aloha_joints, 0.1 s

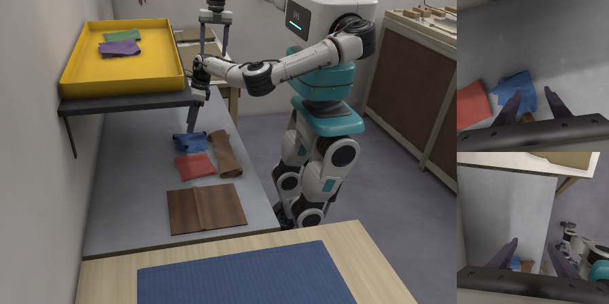R joints 97 72 -84 124 -82 91 -36, 383 -277 257, 10 10 -99, -99 2 -10, 80. L joints 71 3 -91 73 59 -77 67, 521 -45 54, 25 -2 -97, -12 -99 0, 62. Torso joints 402. Base. Camera 657 1172 756, -19 -80 -56, -97 22 1
[1.244, 0.048, -1.583, 1.269, 1.035, -1.350, 1.161, 0.49, 1.688, 1.251, -1.463, 2.171, -1.436, 1.589, -0.623, 0.63, 0.402, 0.000, 0.000, 0.000]

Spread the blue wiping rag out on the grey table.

[1.243, 0.028, -1.591, 1.245, 1.025, -1.360, 1.177, 0.38, 1.688, 1.252, -1.463, 2.171, -1.436, 1.589, -0.623, 0.63, 0.402, 0.000, 0.000, 0.000]
